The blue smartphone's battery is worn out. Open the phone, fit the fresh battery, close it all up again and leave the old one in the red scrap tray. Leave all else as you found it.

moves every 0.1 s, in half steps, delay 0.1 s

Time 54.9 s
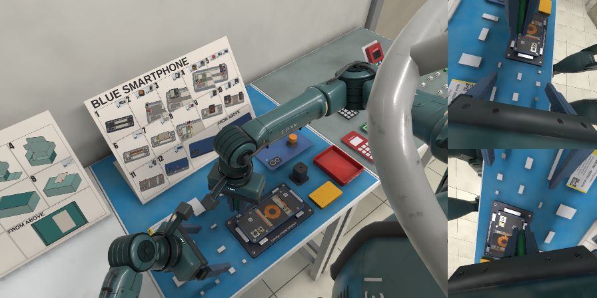C548 R500667347500600500416500554012e565613384 L485672327552576538559500419100e450630231

R500508500
R500504500500492500500
R500504500500454500500
R500504500500412500500
R499504502500388500500
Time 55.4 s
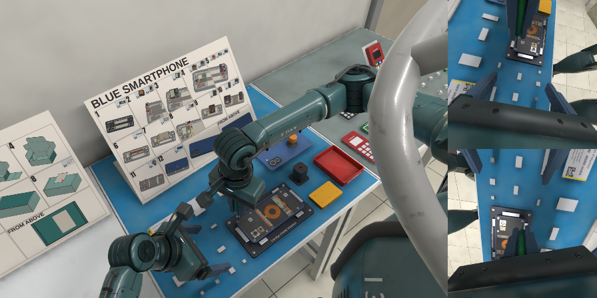C548 R499668347500600501408500540012e565612385 L485672327552576538559500419100e450630231

R499504502500382500500
R499502502500382500500
R500504500500384500500e496480505
R498504499500384500500
R498504499500382500500
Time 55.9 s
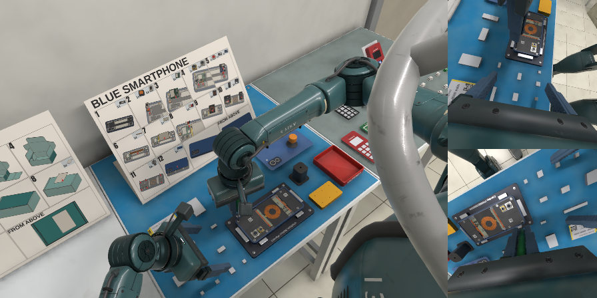C548 R499668347500600500414500450012e564609386 L485672327552576538559500419100e450630231

R498502499500382500500
R500502500500382500500
R500504500500382500500
R500504500500384500500e496484502
R500502500500384500500
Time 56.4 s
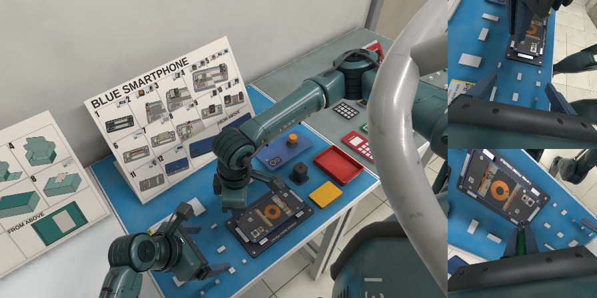C548 R499668347500600500500500400012e563605386 L485672327552576538559500419100e450630231

R500502500500384500500
R500504500500382500500
R501504498500384500500
R501504498500384500500
R503504500500384500500e496480502
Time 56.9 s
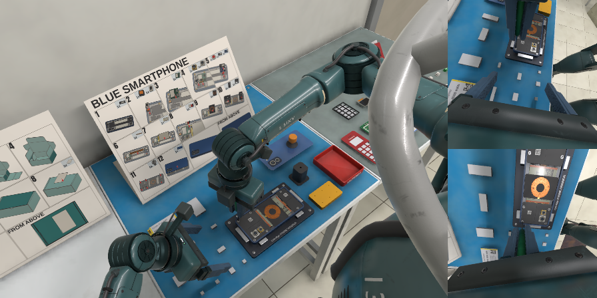C548 R499668347500600500591500460012e562601387 L485672327552576538559500419100e450630231

R503504500500384500500
R501504498500384500500
R501504498501384498500
R500504500501384498500
R502504501500384500500
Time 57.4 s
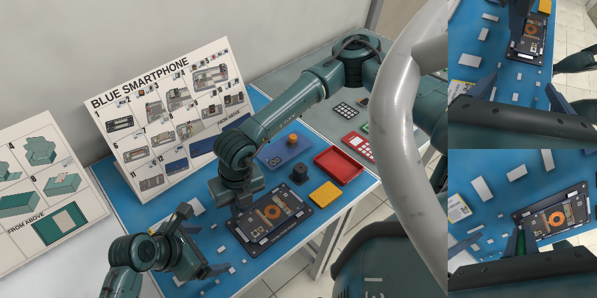C548 R499668347500600500586500550012e561597387 L485672327552576538559500419100e450630231

R502504501498384499500
R502504501500384500500
R502504501501386498500
R502504501500402500500
R502504501500424500500
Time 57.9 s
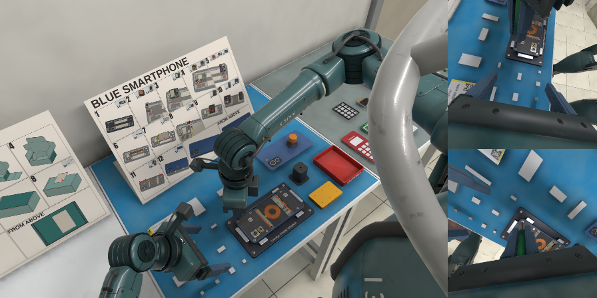C548 R499668347500600500491500600012e561595387 L485672327552576538559500419100e450630231

R500504500500456500500
hold
hold
hold
R502496501
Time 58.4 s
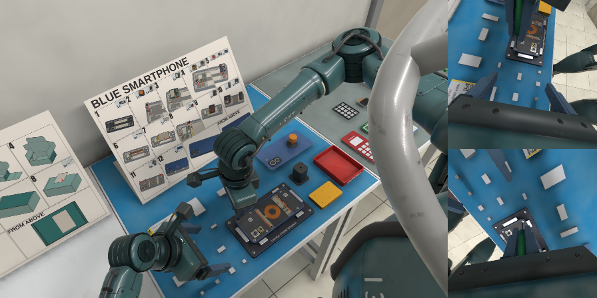C548 R499668347500600500465500594012e561595387 L485672327552576538559500419100e450630231

R503490500500508500500
R501490498500548500500e500492500
R498496499500592500500e500498500
R498500499500616500500
R500502500500620500500
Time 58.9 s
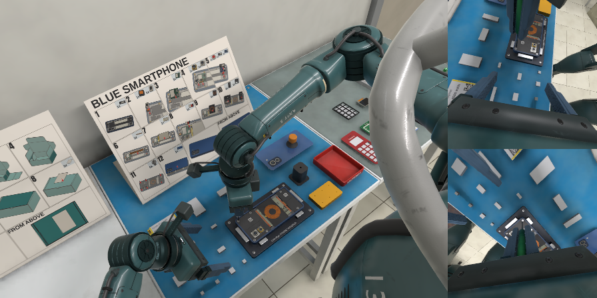C548 R500667347500600500498500600012e561594387 L485672327552576538559500419100e450629231

R500500500500620500500
R498500499500622500500
R498500499500622500500e500506500
R498498499499620502500
R500498500499620502500
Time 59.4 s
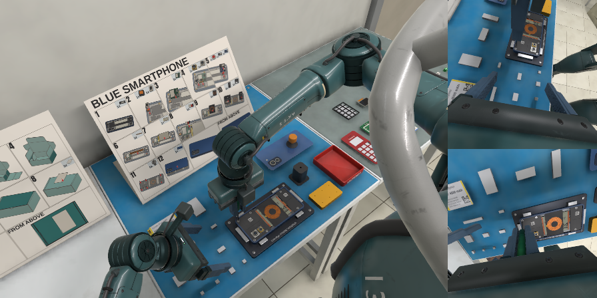C548 R500667347500600500593500538012e561597387 L485672327552576538559500419100e450630231

R500500500500620500500
R500502500500620500500
R497500500500620500500
R499500502500622500500e503510500
R499500502500620500500
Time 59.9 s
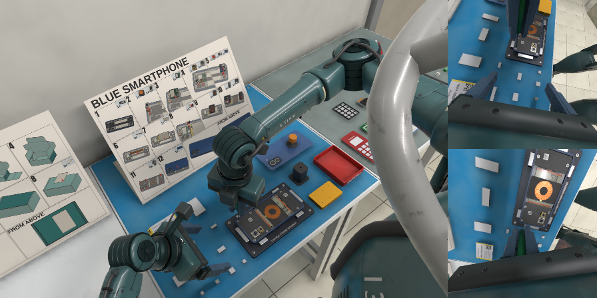C548 R499667346500600500583500444012e562600387 L485672327552576538559500419100e450630231

R500500500500620500500
R500500500500620500500
R499500502500622500500e503508500
R500500503500620500500
R500500503500620500500
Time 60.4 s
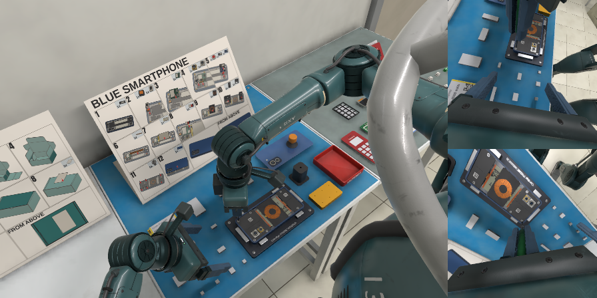C548 R499667347500600500477500403012e563603386 L485672327552576538559500419100e450630231

R502500501500620500500
R502500501502620501500
R502500501500620500500
R500500500500620500500e504514498
R500500500500620500500
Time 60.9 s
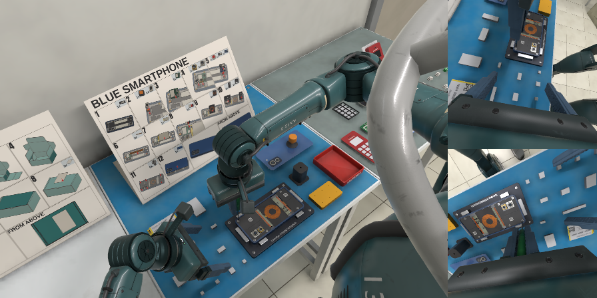C548 R499667347500600500406500465012e564607386 L485672327552576538559500419100e450630231

R501502498500620500500
R503504497500612500500
R501506498500572500500
R501508498500528500500
R500508500500506500500
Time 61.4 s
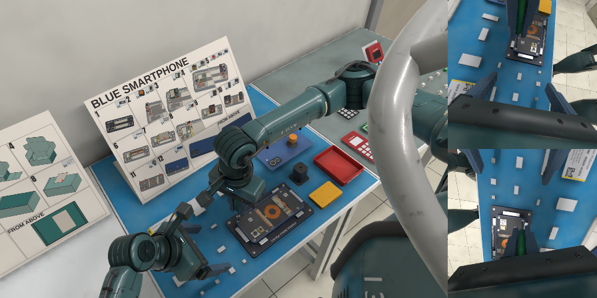C548 R500668347500600500418500557012e565612385 L485672327552576538559500419100e450630231

R500506500500494500500e499494502
R499504502500454500500
R499504502500410500500
R499504502500388500500
R500504500500384500500
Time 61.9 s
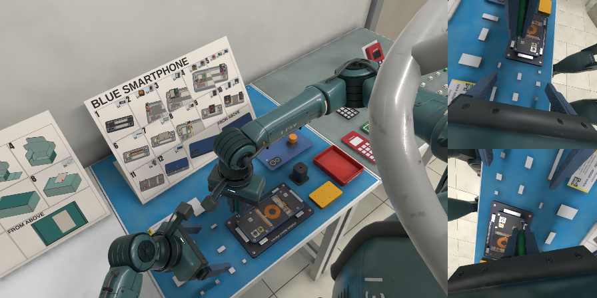C548 R499668347500600500405500530012e564610385 L485672327552576538559500419100e450630231

R500504500500384500500
R500504500500382500500
R498504499500382500500
R498504499500382500500e493480502
R498504499500382500500
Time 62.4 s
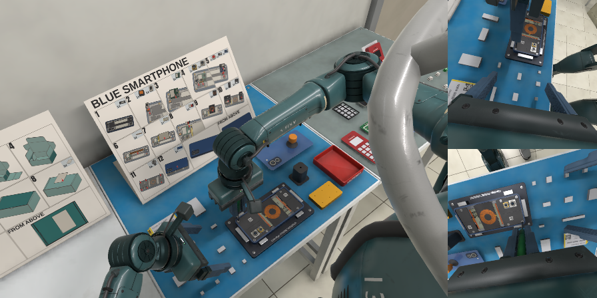C548 R499668347500600500433500425012e563605386 L485672327552576538559500419100e450630231

R500502497500384500500
R500502497500384500500
R500504497500382500500
R501504498500384500500
R501504498498384499500
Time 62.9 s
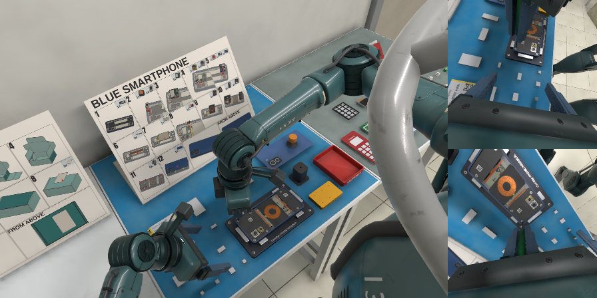C548 R499668346499600500521501402012e562602386 L485672327552576538559500419100e450630231

R500504500498384499500
R500504500500384500500e494484500
R500504500500384500500
R500504500500382500500
R500504500500384500500
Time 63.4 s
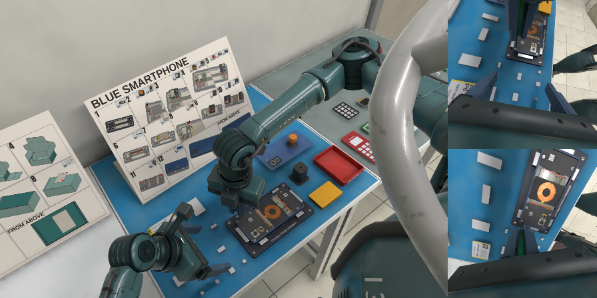C548 R499668346500600500598500480012e561598387 L485672327552576538559500419100e450630231

R502504501500384500500
R502504501500384500500
R502504501500382500500
R502504501500384500500e497486500
R502504501500384500500
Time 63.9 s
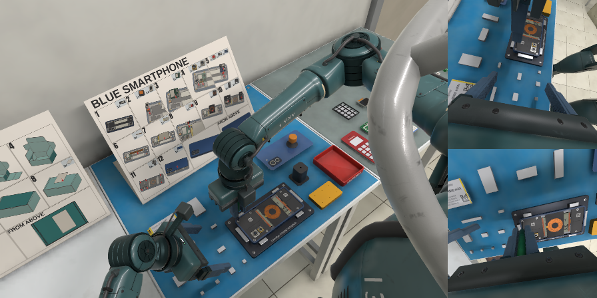C548 R500668347500600500574500567012e561596387 L485672327552576538559500419100e450630231

R502504501500384500500
R502504501500386500500
R502506501501400498500
R502506501501424498500
R502506501500456500500
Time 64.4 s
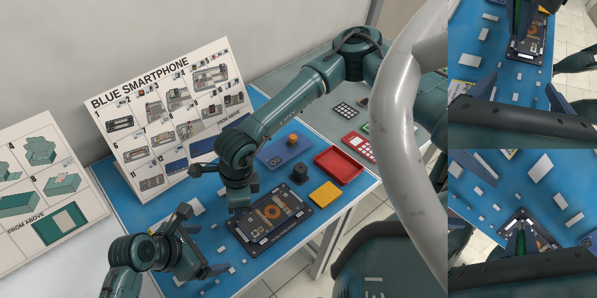C548 R500668347500600500484500599012e560594387 L485672327552576538559500419100e450630231

hold
hold
hold
R500502500
R500498500
R502494501
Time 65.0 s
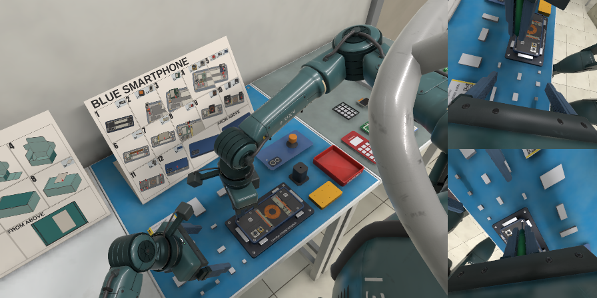C548 R500668347499600500465500594012e561593387 L485672327552576538559500419100e450630231

R503492500501508498500
R501494498500548500500
R498498499500592500500e500502500
R498500499500614500500
R498500499500620500500
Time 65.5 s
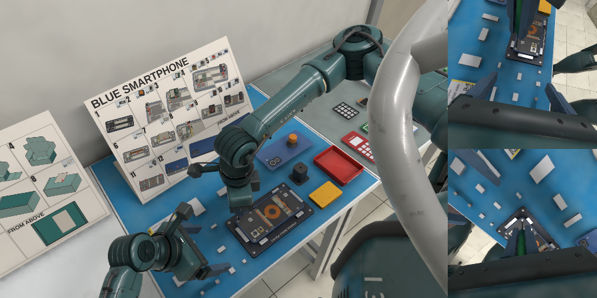C548 R500667347500600500509500600012e561593387 L485672327552576538559500419100e450630231

R498500499500620500500
R500500500500620500500e500502500
R498498499499620502500
R498498499499620502500
R499500502500620500500
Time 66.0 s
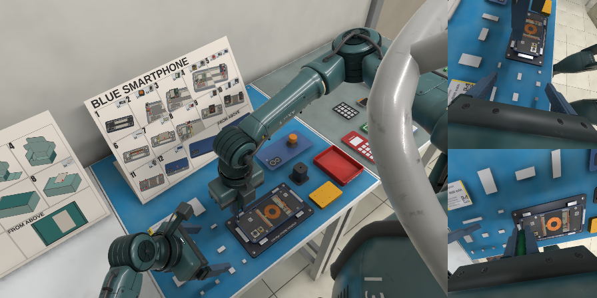C548 R500667347500600500588500548012e561595387 L485672327552576538559500419100e450630231

R499502502500622500500
R497500500500620500500
R500500500500620500500
R500500500500620500500
R499500502500620500500e504508501
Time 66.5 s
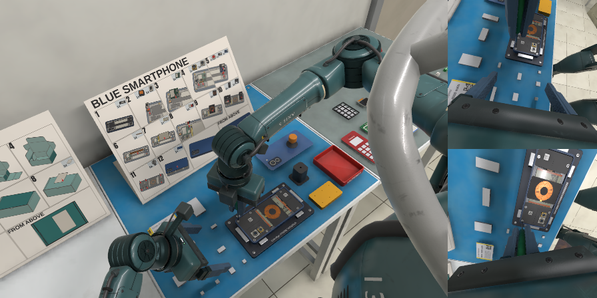C548 R499667347500600500583500444012e561598387 L485672327552576538559500419100e450630231

R499500502500622500500
R500500500500622500500
R500500500500620500500
R502500501500620500500
R502500501500620500500e503508500
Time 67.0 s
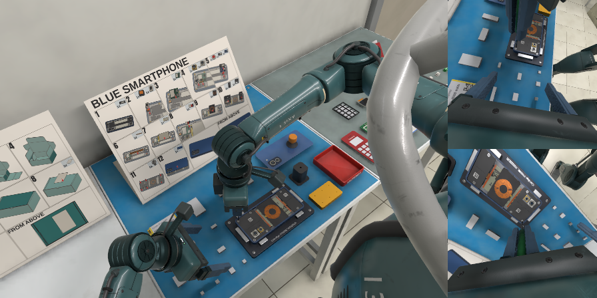C548 R499667347500600500489500401012e562602387 L485672327552576538559500419100e450630231

R500500500500620500500
R500500500500620500500
R502500501500620500500
R502500501500620500500
R503500500500622500500
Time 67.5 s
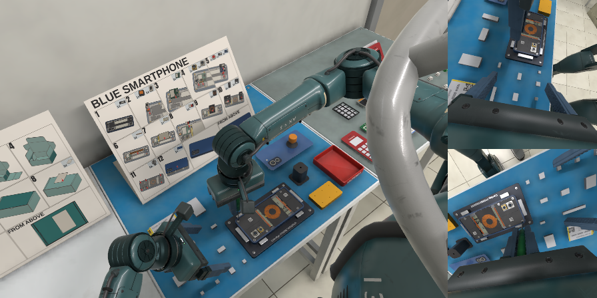C548 R499667347500600500407500464012e563605386 L485672327552576538559500419100e450630231

R503502500500622500500e503512497
R500504500500612500500
R499506502500570500500
R500508500500528500500
R500508500
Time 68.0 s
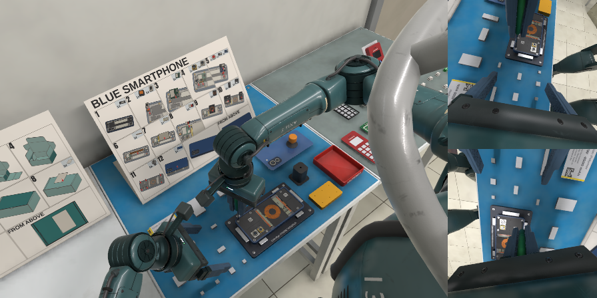C548 R500668347500600500418500557012e564609386 L485672327552576538559500419100e450630231

hold
hold
hold
hold
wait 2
R500504500500450500500
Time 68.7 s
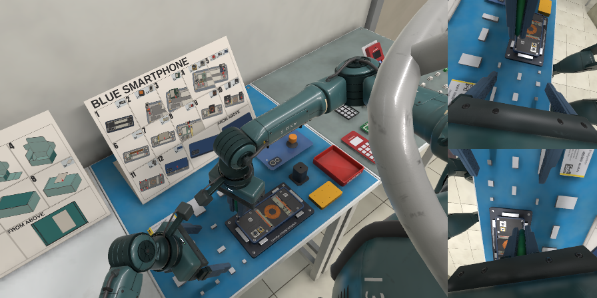C548 R499668347500600500419499558012e564609385 L485672327552576538559500419100e450630231

R500504500500402500500
R500504500500380500500
R498504499501378498500
R498504499501376498500e490478502
R498504499500376500500
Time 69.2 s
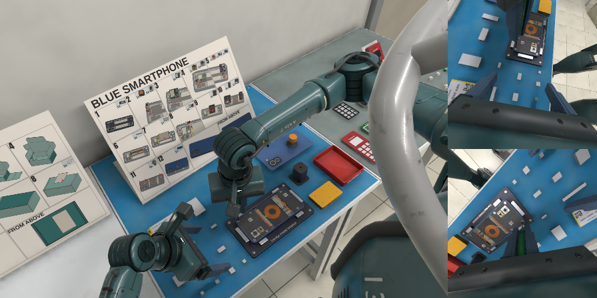C548 R499668347500600501403500474012e563607386 L485672327552576538559500419100e450630231

R500502500498378499500
R500502500500378500500
R500504500500376500500
R501504498500378500500
R500504497500378500500
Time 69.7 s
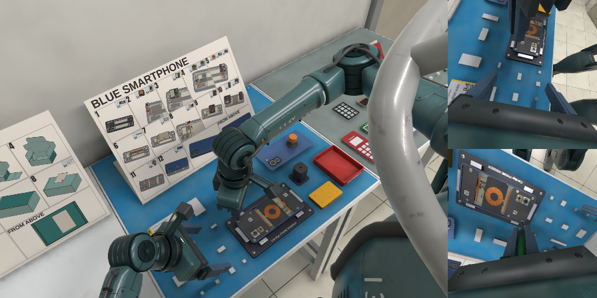C548 R499668347499600500490500400012e562602387 L485672327552576538559500419100e450630231

R500504497500378500500
R501504498500378500500e494482500
R501504498500378500500
R501504498501378498500
R501504498501376498500
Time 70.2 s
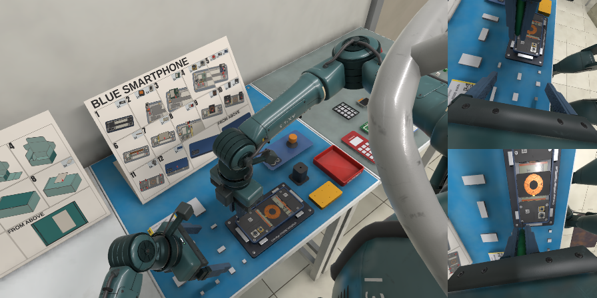C548 R499668347499600500577501437012e561599387 L485672327552576538559500419100e450630231

R503504500498378499500
R503504500498378499500
R502504501500378500500
R502504501501378498500
R502504501501378498500e497486500
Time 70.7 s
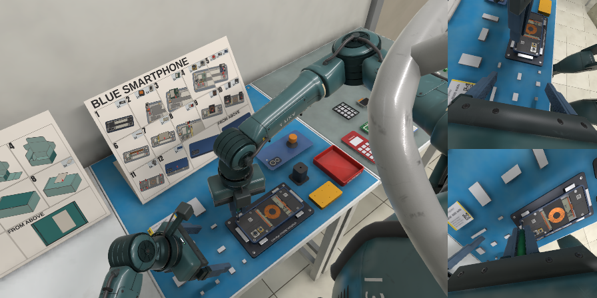C548 R500668347500600500587500550012e561596387 L485672327552576538559500419100e450630231

R502504501500378500500
R503504500500378500500
R503504500501382498500
R502504501501396498500
R502504501500420497500
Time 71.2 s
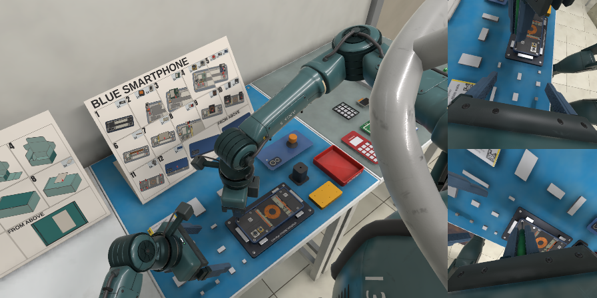C548 R500668347500600500500500600012e560593387 L485672327552576538559500419100e450629231

R500504500498454499500
R500504500500482500500
hold
hold
R501504498500542500500
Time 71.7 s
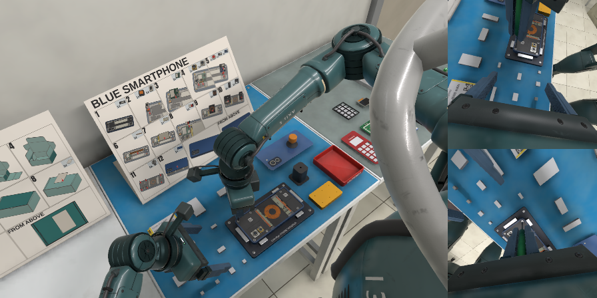C548 R500668347500600500480500598012e560593387 L485672327552576538559500419100e450629231

R501504498500582500500e502502501
R501504498500588500500
R501504498498564499500
R501504498498508499500
R500504500500454500500
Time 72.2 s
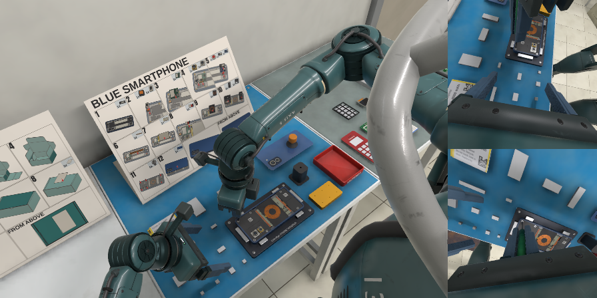C548 R500668347500600500530500595012e560593387 L485672327552576538559500419100e450630231

R500504500500426500500
R502504501500422500500
R502502501500432500500
R502502501501448498500
R500500500501470498500
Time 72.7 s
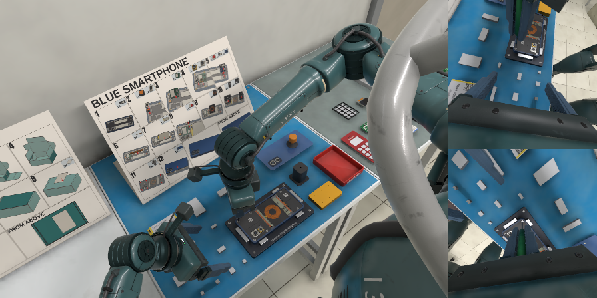C548 R500668347500600500471500596012e560593387 L485672327552576538559500419100e450630231

R501498498
R501494498
R501492498500506500500
R504490495498544499500
R509492489498584499500e500496500
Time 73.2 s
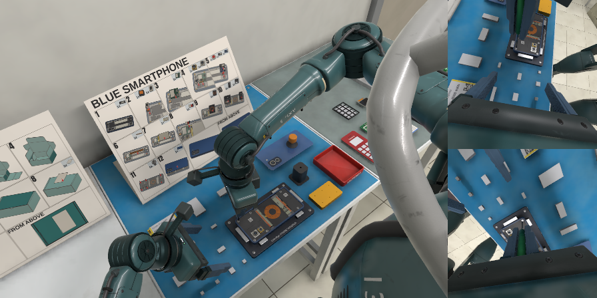C548 R500666346500600500479500598012e560592387 L485672327552576538559500419100e450630231

R515494482500604500500
R519496474500608500500
R523498470500610500500
R524500468500610500500
R524502468500610500500
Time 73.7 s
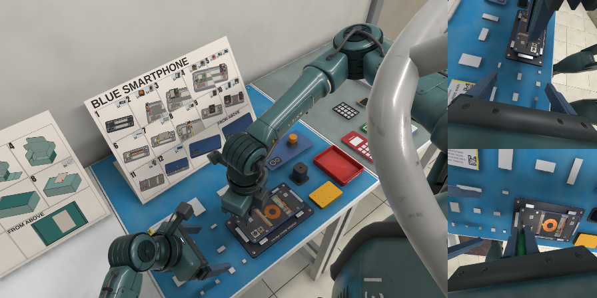C548 R505666341500600500561500579012e561593387 L485672327552576538559500419100e450630231

R522504471499610502500
R518506479499610502500e500512497
R512506486500610500500
R505504494500610500500
R501502498500610500500
